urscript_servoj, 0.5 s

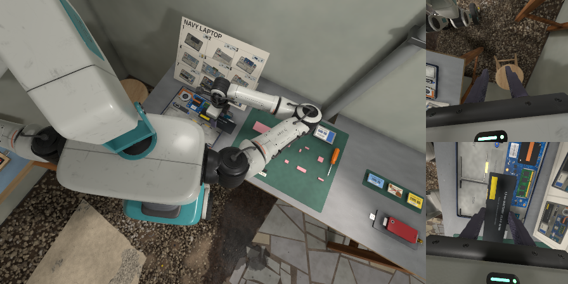R joints 76 52 -88 128 -103 88 10, 343 -187 64, 0 0 -100, 91 -40 1, 57. L joints 83 86 -66 120 99 -105 -145, 340 401 216, 0 0 -100, -1 100 0, 42. Torso joints 386. Base. Camera -73 -191 940, 33 1 -95, 12 -99 3
servoj([1.3200, 0.9016, -1.5363, 2.2314, -1.7993, 1.5416, 0.1761]) # right
rq_move(141) # right
servoj([1.4531, 1.5021, -1.1467, 2.0867, 1.7194, -1.8363, -2.5331]) # left
rq_move(171) # left
set_torso([0.386])
set_base([0.000, 0.000, 0.0000])

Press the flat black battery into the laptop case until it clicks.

servoj([1.3338, 0.4553, -1.5518, 2.0562, -1.8035, 1.5915, 0.4489]) # right
rq_move(159) # right
servoj([1.4533, 1.5033, -1.1464, 2.0865, 1.7208, -1.8356, -2.5342]) # left
